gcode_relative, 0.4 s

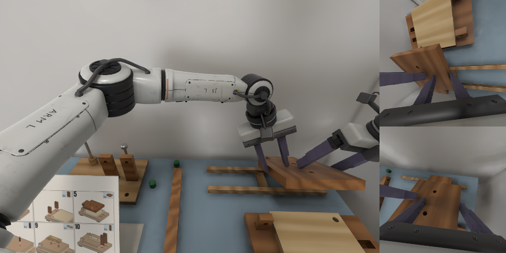R 641 -129 149, 17 34 -93, 48 -85 -22, 108. L 594 -14 145, 19 -38 -90, -40 81 -43, 46. Base. Camera 150 41 531, 73 38 -56, 47 -89 0

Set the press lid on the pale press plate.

T1 G91 G1 X0.0 Y0.0 Z0.0 A0.0 B0.0 C0.0 S105.8
T2 G91 G1 X0.0 Y0.0 Z0.0 A0.0 B0.0 C0.0 S44.2
M100 (base) -10.7 0.0 0.0
